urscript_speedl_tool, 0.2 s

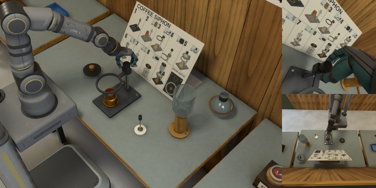R -67 997 1021, -1 100 0, 94 1 34, 37, tips 13 15 105, 17 65 106, 4 64 105. Base. Camera 1178, 0 76 65, 100 0 0

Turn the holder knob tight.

speedl(in_tool([0.000, 0.002, -0.001, 0.00, 0.01, -0.91]), a=5)
rq_move(137)
set_thumb([0.000, 0.000, 0.000])
set_index([0.000, 0.000, 0.000])
set_middle([0.000, 0.000, 0.000])
set_base([0.000, 0.000, 0.00])
